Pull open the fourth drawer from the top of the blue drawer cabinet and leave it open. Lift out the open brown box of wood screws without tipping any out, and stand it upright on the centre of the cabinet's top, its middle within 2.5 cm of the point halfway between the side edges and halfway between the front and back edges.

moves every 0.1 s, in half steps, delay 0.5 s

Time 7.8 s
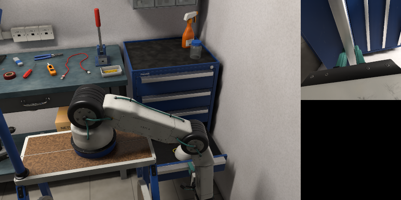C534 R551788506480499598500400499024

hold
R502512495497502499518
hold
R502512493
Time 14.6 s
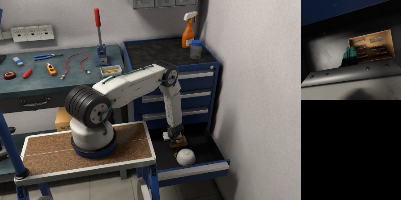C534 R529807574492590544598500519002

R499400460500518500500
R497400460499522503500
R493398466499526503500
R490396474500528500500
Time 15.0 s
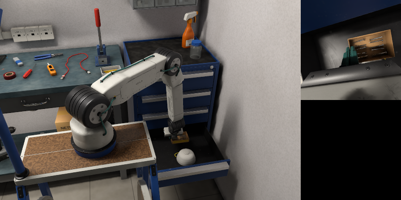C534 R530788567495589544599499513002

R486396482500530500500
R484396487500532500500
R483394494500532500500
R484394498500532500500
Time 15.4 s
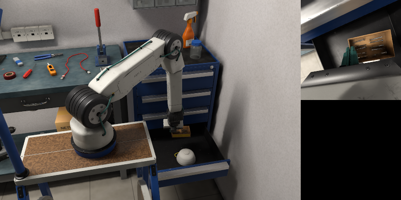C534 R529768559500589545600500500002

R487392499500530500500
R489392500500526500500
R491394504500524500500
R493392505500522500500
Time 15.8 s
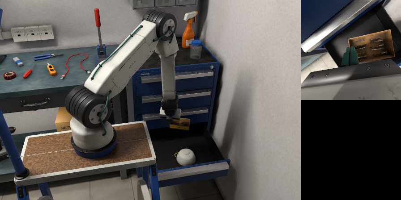C534 R527744554511589544597500477002

R495392508500520500500
R494394513500520500500
R495394519498518501500
R496394523500514500500
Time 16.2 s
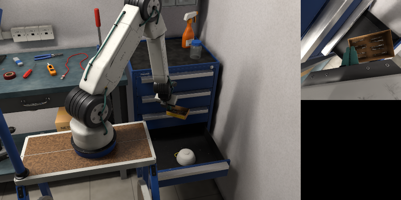C534 R523717554521589540588500453002

R495398532500512500500
R496400540500510500500
R495408553
R496416566
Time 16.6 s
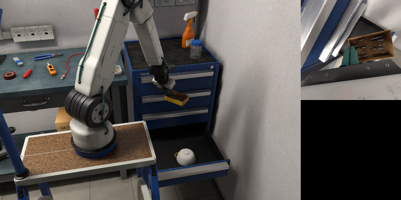C534 R522693556527589536579500439002

R495432581500494500500
R493446593500490500500
R492464602500490500500
R492480606502488499500
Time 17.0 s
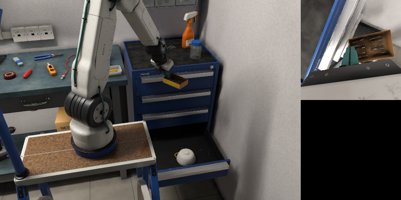C534 R521673562530590533574500433002

R491496609502486499500
R491506609502486499500
R488514608500486500500
R487518606500486500500
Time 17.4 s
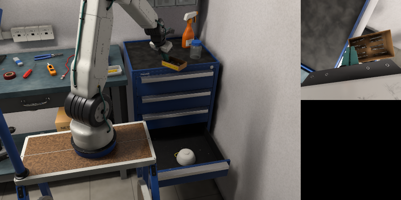C534 R519656583528590534577500436002

R487522606502488499500
R489522605502488499500
R488522603502486499500
R489524594502488499500
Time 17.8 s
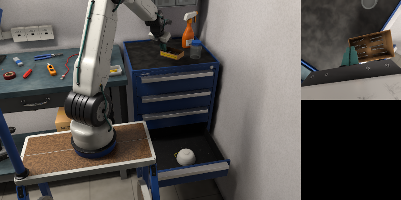C534 R517656607525590537583500444002

R490526575500490500500
R494530556500492500500
R497530531
R498526511
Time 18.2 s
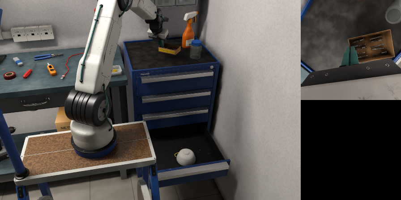C534 R515660631521590539588500453002

R499512503
hold
hold
R500502500
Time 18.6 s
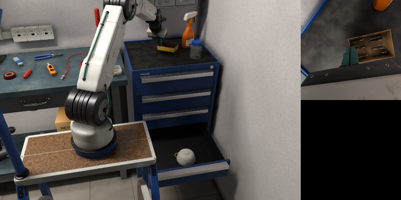C534 R513667646518590540591500459002

R500506500
R500508500
R499510498
R499510498
R500510500
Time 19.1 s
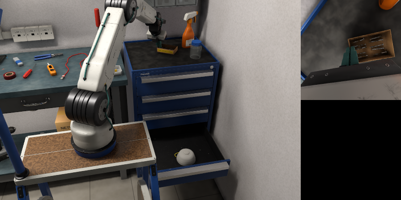C534 R513669647518590541591500459002

R500510500
R500500500
hold
hold
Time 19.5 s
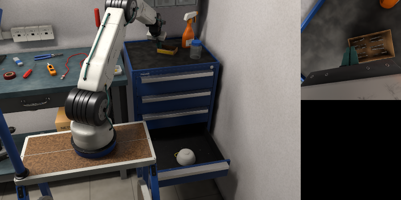C534 R513672647518590540591500459002

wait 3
R500500500500500500540
R500500500500500500540
R500500500500500500540
R500500500500500500540
R500500500500500500514
hold
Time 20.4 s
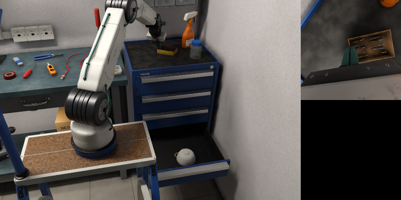C534 R513672647518590541591500459002

R500498500
R497482493
R494464483
R485446467
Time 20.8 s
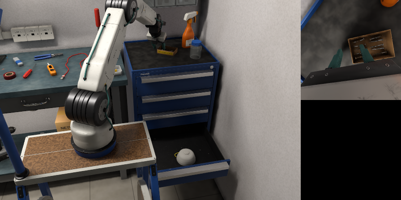C534 R513672647518590541591500459056

R478434448
R474436437
R471450436
R476464449
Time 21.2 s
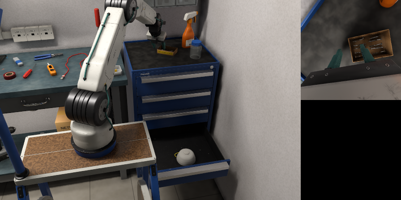C534 R512669646518590541591500459055

R484478463
R493492481
R498496494
hold
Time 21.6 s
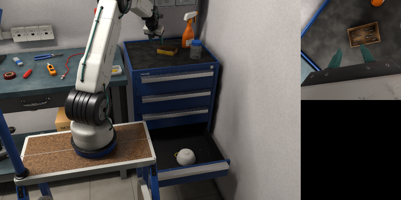C534 R507656634518589541591500459055

hold
hold
hold
hold
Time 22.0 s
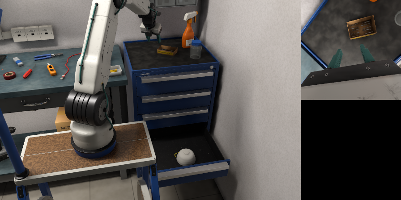C534 R504652627518590541591500459055

hold
hold
hold
hold
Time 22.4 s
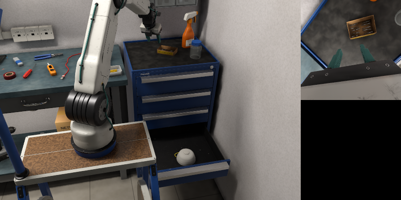C534 R504652627518590541591500459055

hold
hold
hold
hold
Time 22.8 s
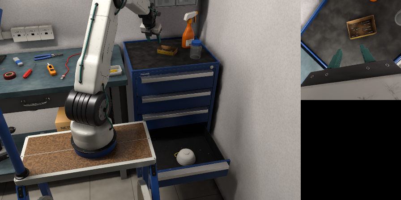C534 R504652627518590540591500459055

done
